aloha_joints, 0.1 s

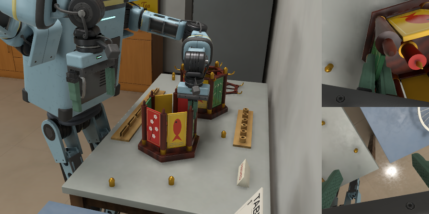R joints -17 128 27 105 121 -77 29, 412 -381 372, 0 0 -100, 0 -100 0, 110. L joints 88 22 -90 91 79 -86 -3, 461 76 148, 0 0 -100, -95 -30 0, 4. Torso joints 509. Base. Camera 939 -935 690, -47 78 -42, 85 52 0
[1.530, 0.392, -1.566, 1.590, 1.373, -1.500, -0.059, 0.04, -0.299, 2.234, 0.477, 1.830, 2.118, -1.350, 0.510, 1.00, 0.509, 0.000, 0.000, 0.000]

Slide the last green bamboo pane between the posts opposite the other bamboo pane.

[1.529, 0.392, -1.565, 1.588, 1.375, -1.500, -0.061, 0.33, -0.301, 2.235, 0.477, 1.829, 2.118, -1.349, 0.509, 1.00, 0.509, 0.000, 0.000, 0.000]
